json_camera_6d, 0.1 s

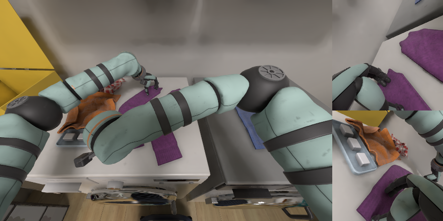R -136 99 385, 0 67 74, -33 -70 64, 50, tips 12 8 104, 18 70 105, 4 71 105. L -75 -107 585, 0 68 74, -61 58 -53, 50, tips 13 -8 105, 18 -70 105, 4 -71 105. Base. Head 0 30. Camera 462, 0 -68 -74
{"right": {"position": [-0.136, 0.099, 0.385], "rotation": [-0.946, 0.237, -0.222, -0.325, -0.701, 0.635], "gripper": 0.050, "thumb": [0.012, 0.008, 0.104], "index": [0.018, 0.070, 0.105], "middle": [0.004, 0.071, 0.105]}, "left": {"position": [-0.075, -0.107, 0.585], "rotation": [0.790, 0.452, -0.414, -0.613, 0.582, -0.535], "gripper": 0.050, "thumb": [0.013, -0.008, 0.105], "index": [0.018, -0.070, 0.105], "middle": [0.004, -0.071, 0.105]}, "base": [0.000, 0.000, 0.000], "head": [-0.001, 0.522]}

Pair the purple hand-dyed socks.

{"right": {"position": [-0.136, 0.099, 0.386], "rotation": [-0.946, 0.237, -0.222, -0.325, -0.700, 0.636], "gripper": 0.050, "thumb": [0.012, 0.008, 0.104], "index": [0.018, 0.070, 0.105], "middle": [0.004, 0.071, 0.105]}, "left": {"position": [-0.076, -0.103, 0.588], "rotation": [0.790, 0.451, -0.414, -0.613, 0.581, -0.536], "gripper": 0.050, "thumb": [0.013, -0.008, 0.105], "index": [0.018, -0.071, 0.105], "middle": [0.004, -0.071, 0.105]}, "base": [0.000, 0.000, 0.000], "head": [-0.001, 0.522]}
